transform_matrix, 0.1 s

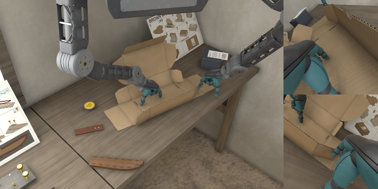R 91 -331 69, -4 8 -100, 88 48 1, 56, tips 15 -2 124, 15 94 126, 6 43 74, -10 40 66. L 137 -48 13, 1 -1 -100, -35 94 -1, 70, tips 15 12 123, 15 -103 124, 6 -43 74, -10 -40 66. Base. Camera -913 240 966, 74 -17 -65, -21 -98 1
right matrix: -0.479 0.877 -0.039 0.091 0.873 0.481 0.084 -0.331 0.093 0.006 -0.996 0.069; gripper: 0.056; thumb: 0.015 -0.002 0.124; index: 0.015 0.094 0.126; middle: 0.006 0.043 0.074; ring: -0.010 0.040 0.066
left matrix: -0.938 -0.345 0.008 0.137 -0.345 0.938 -0.006 -0.048 -0.005 -0.008 -1.000 0.013; gripper: 0.070; thumb: 0.015 0.012 0.123; index: 0.015 -0.103 0.124; middle: 0.006 -0.043 0.074; ring: -0.010 -0.040 0.066
base: 0.000 0.000 0.000

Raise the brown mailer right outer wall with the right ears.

right matrix: -0.480 0.876 -0.039 0.104 0.872 0.482 0.086 -0.300 0.094 0.007 -0.996 0.076; gripper: 0.057; index: 0.015 0.096 0.126
left matrix: -0.940 -0.342 0.004 0.135 -0.342 0.940 0.004 -0.045 -0.005 0.003 -1.000 0.004; gripper: 0.055; thumb: 0.016 -0.003 0.126; index: 0.016 -0.092 0.127; middle: 0.006 -0.043 0.075; ring: -0.011 -0.040 0.066
